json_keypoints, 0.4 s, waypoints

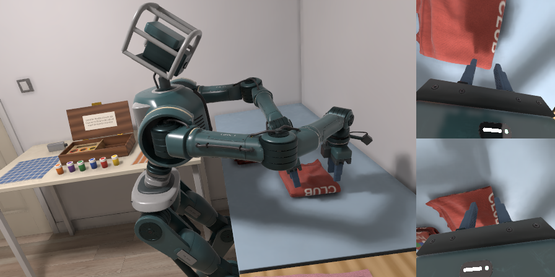R 558 -144 873, -1 10 -99, 0 -99 -10, 38. L 425 -147 872, 21 10 -97, 0 -100 -10, 39. Base. Camera 207 -964 1408, -6 92 -39, 99 0 -15
{"right": {"points": [559.3, -155.9, 992.1, 557.9, -114.9, 875.7, 557.7, -172.7, 869.8]}, "left": {"points": [399.3, -159.1, 988.2, 425.1, -176.6, 868.6, 425.1, -118.2, 874.5]}, "base": [0.0, 0.0, 0.000]}

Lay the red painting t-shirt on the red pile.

{"right": {"points": [578.6, -160.5, 943.0, 556.3, -116.7, 829.8, 558.9, -174.2, 821.9]}, "left": {"points": [411.7, -165.4, 942.1, 428.6, -177.9, 820.3, 425.8, -119.7, 828.2]}}
